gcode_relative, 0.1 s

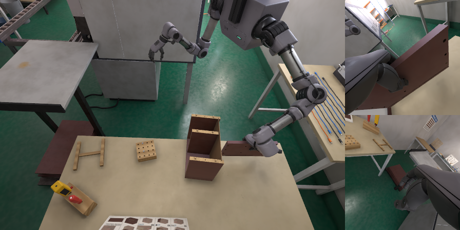R 463 -279 1089, -1 1 -100, 100 -1 -1, 42, tips 15 18 125, 23 76 126, 5 75 125, -13 76 122, -34 76 109. L 221 535 932, 0 0 -100, 51 86 0, 11, tips 15 -34 124, 22 -60 125, 5 -60 125, -12 -59 122, -30 -57 109. Base. Camera 879 742 1855, -30 -53 -79, -89 45 3

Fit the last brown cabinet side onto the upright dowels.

T1 G91 G1 X0.0 Y0.0 Z0.0 A0.0 B0.0 C0.0 S42.4
T2 G91 G1 X0.0 Y0.0 Z0.0 A0.0 B0.0 C0.0 S0.1
